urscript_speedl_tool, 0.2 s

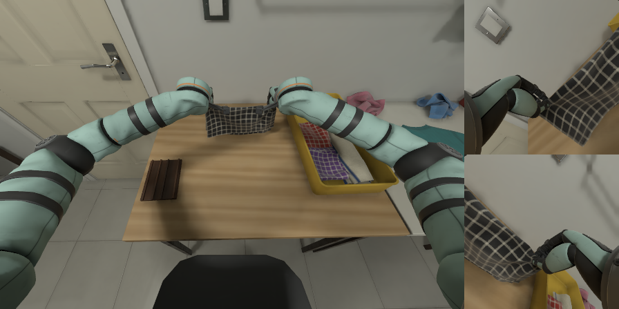R 136 381 482, 1 96 28, 1 -28 96, 0, tips 15 35 103, 19 47 106, 6 45 105. L -79 382 483, 0 96 28, 0 28 -96, 0, tips 14 -40 102, 18 -49 105, 3 -44 103. Base. Head 0 46. Camera 549, 0 81 59, 100 0 0

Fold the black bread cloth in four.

speedl(in_tool([0.000, 0.034, 0.045, -0.19, 0.02, 0.01]), a=5) # right
rq_move(255) # right
set_thumb([0.000, 0.000, 0.000]) # right
set_index([0.000, 0.000, 0.000]) # right
set_middle([0.000, 0.000, 0.000]) # right
speedl(in_tool([0.001, -0.035, 0.043, 0.20, -0.01, 0.00]), a=5) # left
rq_move(255) # left
set_thumb([0.000, 0.000, 0.000]) # left
set_index([0.000, 0.000, 0.000]) # left
set_middle([0.000, 0.000, 0.000]) # left
set_base([0.000, 0.000, 0.00])
set_head([0.00, 0.00])
